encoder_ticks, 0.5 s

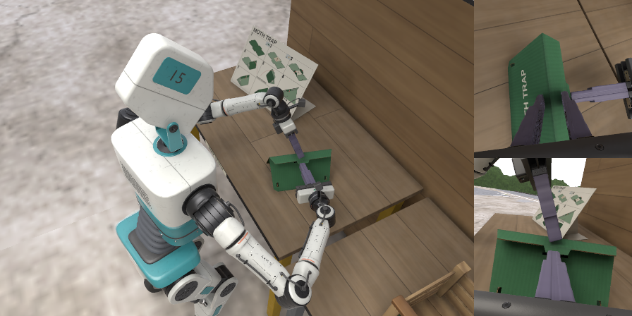R joints 21 58 -34 101 -44 35 -81, 523 -154 116, 47 86 -17, 88 -48 0, 0. L joints 67 0 -50 76 -122 90 33, 548 -104 141, 18 -45 -88, -46 -83 33, 31. Torso joints 318. Base. Camera -267 -747 1284, 40 51 -76, 78 -63 -1
2286,2709,1660,3200,1544,2441,1132,0,2813,2052,1484,2908,665,3076,2425,31,318,0,0,2048

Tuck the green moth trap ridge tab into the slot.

2296,2698,1649,3195,1533,2436,1136,0,2812,2053,1484,2908,665,3075,2425,31,318,0,0,2048
